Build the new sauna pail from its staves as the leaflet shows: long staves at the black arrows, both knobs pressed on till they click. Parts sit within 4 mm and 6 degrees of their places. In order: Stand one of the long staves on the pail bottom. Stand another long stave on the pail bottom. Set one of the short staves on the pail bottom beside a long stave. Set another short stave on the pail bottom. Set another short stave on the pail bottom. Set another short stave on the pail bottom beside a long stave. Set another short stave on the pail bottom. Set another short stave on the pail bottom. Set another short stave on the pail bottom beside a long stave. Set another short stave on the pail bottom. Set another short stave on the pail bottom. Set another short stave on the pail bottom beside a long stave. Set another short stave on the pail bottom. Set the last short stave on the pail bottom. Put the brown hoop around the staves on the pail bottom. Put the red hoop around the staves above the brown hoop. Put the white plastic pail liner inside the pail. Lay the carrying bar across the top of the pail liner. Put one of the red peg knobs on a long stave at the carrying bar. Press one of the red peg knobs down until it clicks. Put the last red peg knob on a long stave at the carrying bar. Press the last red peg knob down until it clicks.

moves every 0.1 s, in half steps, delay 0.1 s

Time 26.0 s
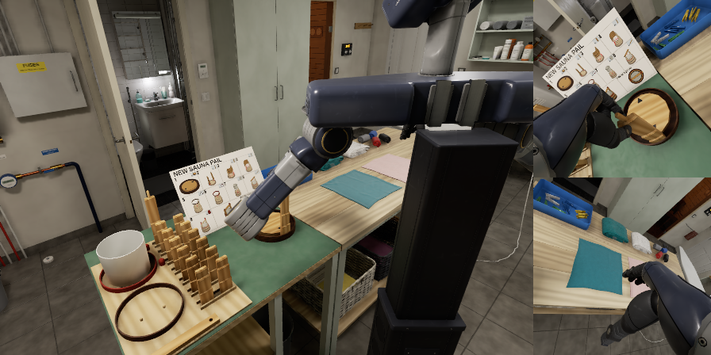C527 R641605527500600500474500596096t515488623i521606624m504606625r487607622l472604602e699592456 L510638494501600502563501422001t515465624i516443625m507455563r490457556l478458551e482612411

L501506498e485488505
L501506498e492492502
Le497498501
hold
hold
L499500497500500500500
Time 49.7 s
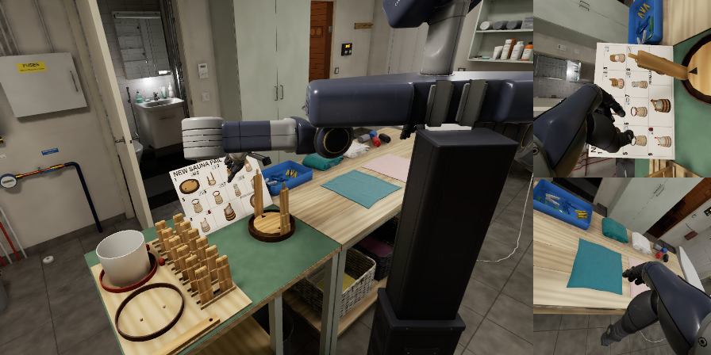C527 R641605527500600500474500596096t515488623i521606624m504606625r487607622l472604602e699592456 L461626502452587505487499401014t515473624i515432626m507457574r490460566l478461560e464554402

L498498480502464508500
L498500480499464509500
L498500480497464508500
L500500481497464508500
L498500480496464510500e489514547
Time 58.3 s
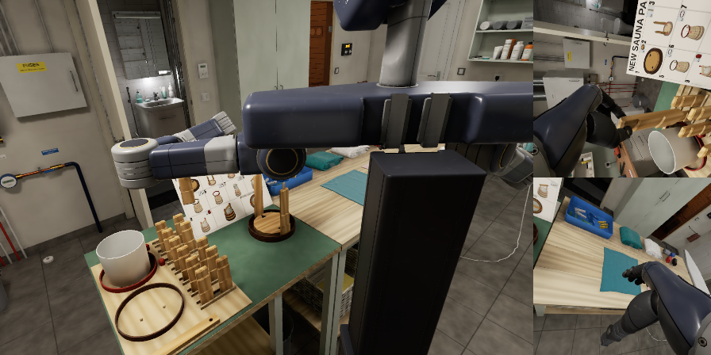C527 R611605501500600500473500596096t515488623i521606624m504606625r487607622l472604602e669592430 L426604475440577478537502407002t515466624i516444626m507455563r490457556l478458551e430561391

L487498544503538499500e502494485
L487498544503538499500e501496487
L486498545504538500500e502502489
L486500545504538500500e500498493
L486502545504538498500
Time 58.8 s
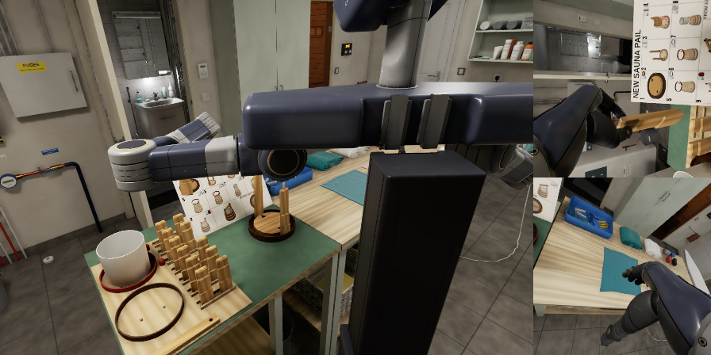C527 R611605501500600500473500596096t515488623i521606624m504606625r487607622l472604602e669592430 L422604490435576502502504400002t515466624i516444626m507455563r490457556l478458551e431561387

L486500545504538498500
L487498544504538498500
L488498542503538499500
L491498540503538499500
L498498537503538499500
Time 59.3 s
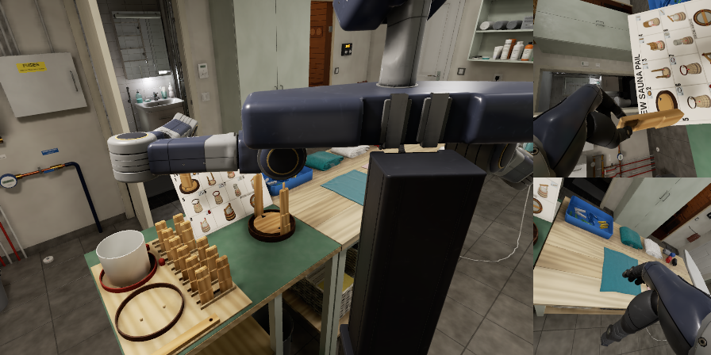C527 R611605501500600500473500596096t515488623i521606624m504606625r487607622l472604602e669592430 L418604504442577526466506406002t515466624i516444626m507455563r490457556l478458551e431556390

L504498531504538498500
L512496526504538498500
L519496522503538499500
L526498519503538499500
L531498515504538498500
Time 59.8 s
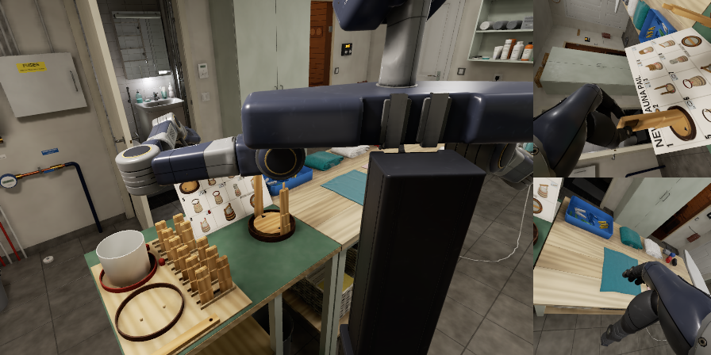C527 R611605501500600500473500596096t515488623i521606624m504606625r487607622l472604602e669592430 L420603515458577549433510427002t515466624i516444626m507455563r490457556l478458551e430568396

L535496513504538498500e505528534
L540496509501538498500e504514535
L544498505501538498500e504510535
L547498504501538498500
L546496506501536498500
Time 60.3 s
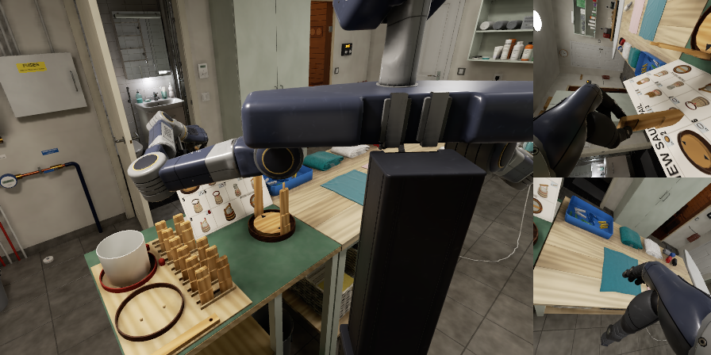C527 R611605501500600500473500596096t515488623i521606624m504606625r487607622l472604602e669592430 L430603519481576562411513456002t515466624i516444626m507455563r490457556l478458551e432576404

L546496506501536498500
L546498506501538498500
L546498506499538497500
L545496507499536497500e510490556
L545496507499536497500e511484557
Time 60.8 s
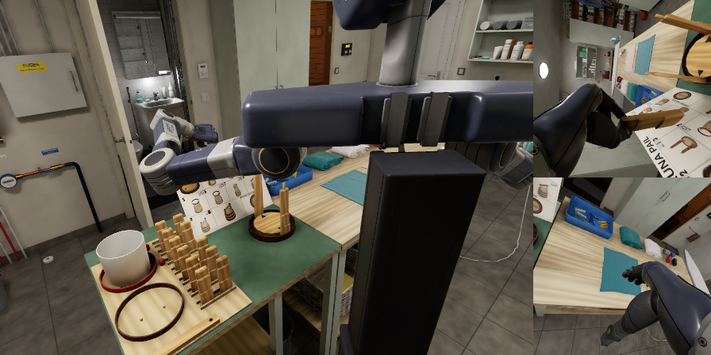C527 R611605501500600500473500596096t515488623i521606624m504606625r487607622l472604602e669592430 L444603521506576565402515491002t515466624i516444626m507455563r490457556l478458551e434577416

L546496506499538497500e516484560
L546498506499538497500
L547502508499536497500
L548518507498534499500
L546538503498532499500
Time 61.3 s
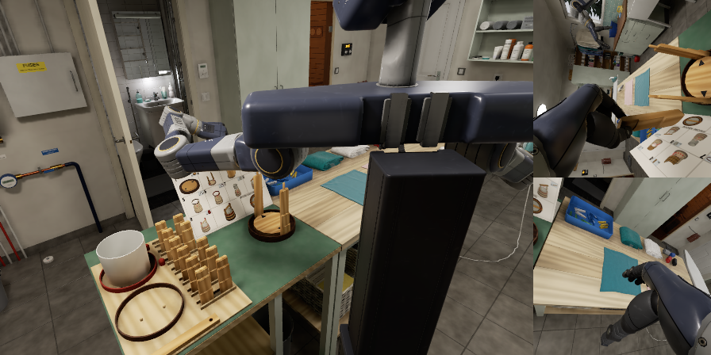C527 R611605501500600500473500596096t515488623i521606624m504606625r487607622l472604602e669592430 L457603524530575559405518526002t515466624i516444626m507455563r490457556l478458551e439574432

L536562499500522500500
L527578495500510500500e519530519
L517584492500504500500e515532507
L513584491e517536503
L513584491e519538507
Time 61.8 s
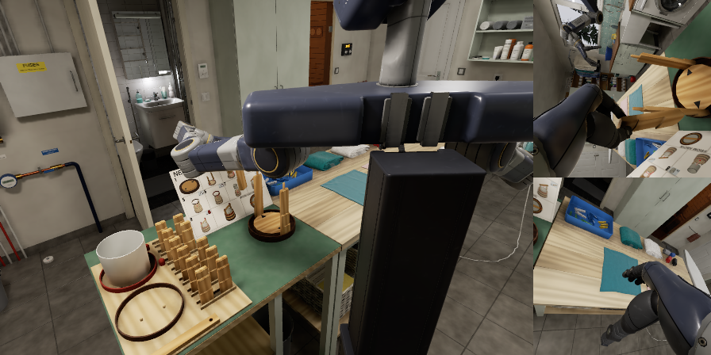C527 R611605501500600500473500596096t515488623i521606624m504606625r487607622l472604602e669592430 L466621524541575552411519542002t515466624i516444626m507455563r490457556l478458551e445580440

L513582491e521534508
L514582492e523532512
L514582492e527530517
L511570490
L508554491
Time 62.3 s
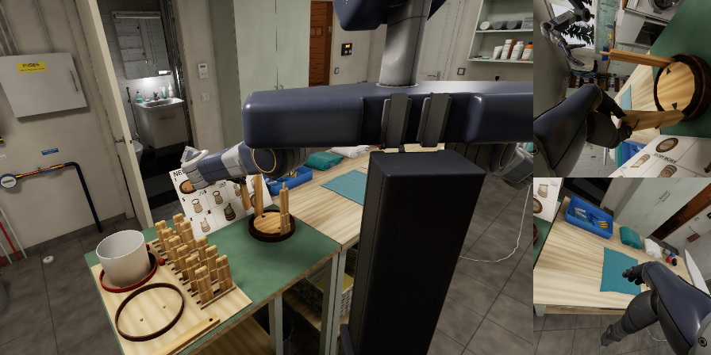C527 R611605501500600500473500596096t515488623i521606624m504606625r487607622l472604602e669592430 L469645522541575552411519542002t515466624i516444626m507455563r490457556l478458551e451590442

L506528494
hold
L502498497
hold
hold
